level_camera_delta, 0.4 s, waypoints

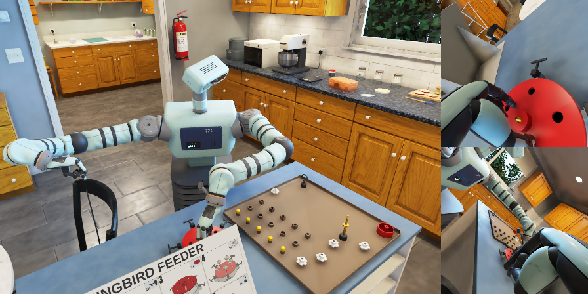R -469 551 864, 42 90 4, 90 -43 9, 0, tips 18 37 67, 15 40 105, 5 37 63. L -54 701 740, 0 100 1, 41 -1 91, 31, tips 13 -11 104, 13 -72 105, 6 -37 62. Base. Camera 752, 0 45 89, 100 1 0

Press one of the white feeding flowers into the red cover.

R500500500t501500500i500500500m500500500 L520480495500500500498t500500500i500504500m500500500 B500500500
